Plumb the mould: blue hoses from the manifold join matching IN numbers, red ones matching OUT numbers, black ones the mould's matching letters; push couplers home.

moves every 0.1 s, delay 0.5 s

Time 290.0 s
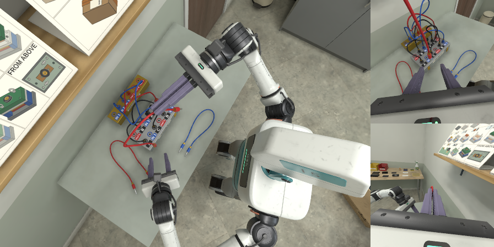C577 R480625283425528440438500578005e555666364 L472715259482573566595496530053e504704154

hold
hold
hold
hold
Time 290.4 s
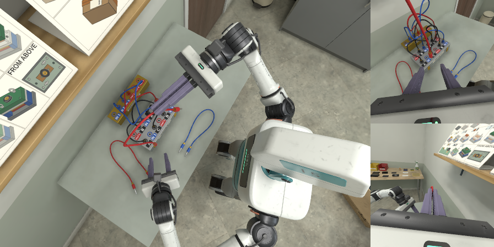C577 R480625283425528440438500578005e555666364 L472715259482573566595496530053e504704154

hold
hold
hold
hold
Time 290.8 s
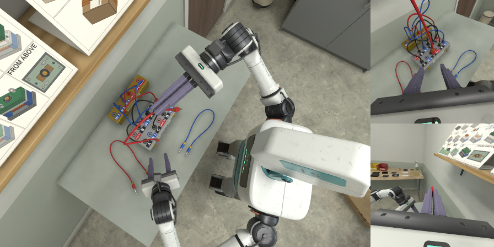C577 R480625283425528440438500578005e555666364 L472715259482573566595496530053e504704154

hold
hold
hold
hold
